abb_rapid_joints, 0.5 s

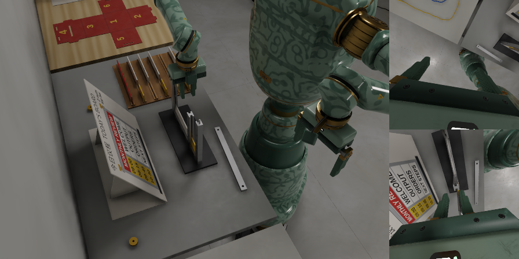R joints 93 22 -95 99 -123 101 -32, 438 -55 274, 1 1 -100, -98 21 -1, 26. L joints 119 77 -95 108 153 -136 83, 380 421 439, 0 0 -100, 0 -100 0, 110. Torso joints 425. Base. Camera 903 705 1155, -35 -54 -77, -84 55 0
T_ROB_R: MoveAbsJ [92.6,21.9,-95.3,98.8,-123.3,100.7,-31.8], vmax, fine, tool0;
T_ROB_R: g_MoveTo 26.0;
T_ROB_L: MoveAbsJ [118.5,77.2,-94.6,107.6,152.7,-136.5,83.3], vmax, fine, tool0;
T_ROB_L: g_MoveTo 110.0;
Set_torso [425.5];
Set_base [0.0,0.0,0.0];

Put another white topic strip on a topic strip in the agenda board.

T_ROB_R: MoveAbsJ [95.6,47.9,-98.4,114.4,-122.0,99.5,-41.8], vmax, fine, tool0;
T_ROB_L: MoveAbsJ [118.6,77.2,-94.6,107.6,152.7,-136.5,83.4], vmax, fine, tool0;
Set_base [0.1,0.1,0.0];
